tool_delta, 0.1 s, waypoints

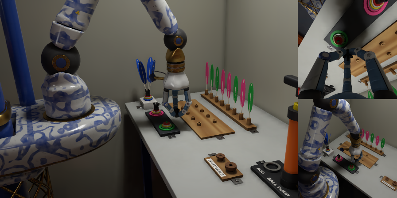R 72 408 963, -1 100 1, 87 1 50, 11, tips 0 -12 146, 11 6 146, -14 8 146. Base. Camera 475, -2 35 94, 100 6 0

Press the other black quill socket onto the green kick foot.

R507469504503512500490t500511494i486494492m514492492 B499499500
